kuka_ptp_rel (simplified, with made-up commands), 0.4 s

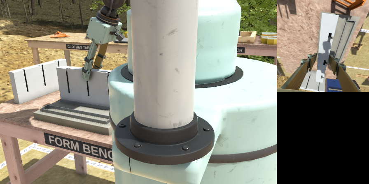R joints 50 48 123 109 20 22, 577 -489 891, 42 0 -91, -1 100 -1, 59. Torso joints 221. Base. Camera -95 411 1185, 42 -84 -33, -90 -43 -3

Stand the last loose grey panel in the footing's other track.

PTP_REL {A1 -0.71, A2 -3.48, A3 -0.86, A4 -11.13, A5 -1.36, A6 10.32}
GRIP(67.6)
